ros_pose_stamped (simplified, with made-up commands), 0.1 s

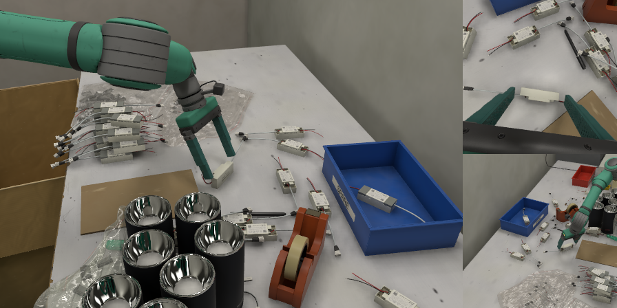R 435 -420 812, -3 -41 -91, -100 7 0, 108. Camera -429 -851 1486, 76 35 -56, 42 -91 0
pose: {position: {x: 0.4355, y: -0.4201, z: 0.8122}, orientation: {x: 0.666, y: -0.716, z: 0.142, w: 0.153}}
gripper: {position: 0.1085}

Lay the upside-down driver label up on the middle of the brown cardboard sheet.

pose: {position: {x: 0.4356, y: -0.4207, z: 0.8125}, orientation: {x: 0.666, y: -0.716, z: 0.141, w: 0.152}}
